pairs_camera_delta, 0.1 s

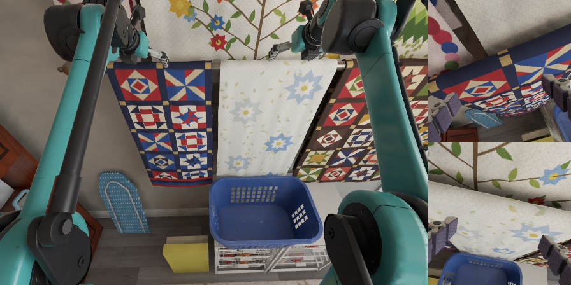R 247 -275 662, -2 -5 100, 100 -2 2, 116. L -219 -263 656, -2 -6 100, 99 14 3, 116. Head -2 46. Camera 1306, 0 -69 -72

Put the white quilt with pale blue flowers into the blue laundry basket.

R: position x=+0 y=+0 z=+2 | L: position x=+0 y=-1 z=+2 rotation rx=-0.3 ry=+0.0 rz=+0.0 | head pan=+0.2 tilt=+0.2
